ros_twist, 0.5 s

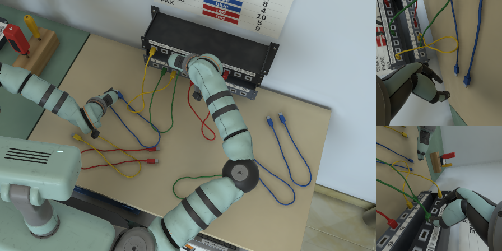R 660 -131 233, 57 2 -82, 5 100 5, 14, tips 13 21 105, 13 58 106, 5 36 61. L 543 104 85, 45 59 -67, -79 61 1, 13, tips 13 -21 104, 13 -58 105, 6 -36 62. Base. Camera 23 -345 1219, 41 11 -91, 33 -94 3

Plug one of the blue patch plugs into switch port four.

right_twist: {linear: {x: -0.139, y: -0.127, z: 0.009}, angular: {x: -0.13, y: -0.28, z: -0.27}}
right_gripper: {position: 0.014}
right_thumb: {thumb_x: 0.000, thumb_y: 0.000, thumb_z: 0.000}
right_index: {index_x: 0.000, index_y: 0.000, index_z: 0.000}
right_middle: {middle_x: 0.000, middle_y: 0.002, middle_z: 0.003}
left_twist: {linear: {x: 0.004, y: -0.018, z: -0.068}, angular: {x: 0.01, y: -0.03, z: 0.08}}
left_gripper: {position: 0.013}
left_thumb: {thumb_x: 0.000, thumb_y: 0.000, thumb_z: 0.000}
left_index: {index_x: 0.000, index_y: 0.000, index_z: 0.000}
left_middle: {middle_x: 0.000, middle_y: 0.000, middle_z: 0.000}
cmd_vel: {linear: {x: 0.000, y: 0.000}, angular: {z: 0.000}}
